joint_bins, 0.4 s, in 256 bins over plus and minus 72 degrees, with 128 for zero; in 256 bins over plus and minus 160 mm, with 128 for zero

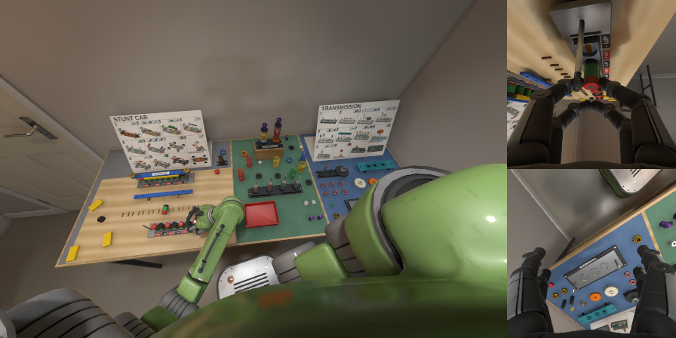R joints 85 -29 84 60 113 157 -20, 112 -566 178, 0 0 -100, 68 73 0, 126, tips 18 -74 147, 18 74 147, -18 74 147, -18 -74 147. L joints -43 -13 13 107 63 157 115, 366 162 84, 27 68 -68, -93 36 -1, 17, tips 19 16 147, 18 -18 146, -18 -6 142, -18 7 143. Torso joints 774. Base. Camera 98 -22 788, 52 -16 -84, -29 -96 0

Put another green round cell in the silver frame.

128 128 128 128 128 128 128 255 128 128 128 128 128 128 128 128 128 128 128 128 128 129 126 128 130 126 131 5 128 128 128 128 128 128 128 128 128 128 128 128 128 128 128 128
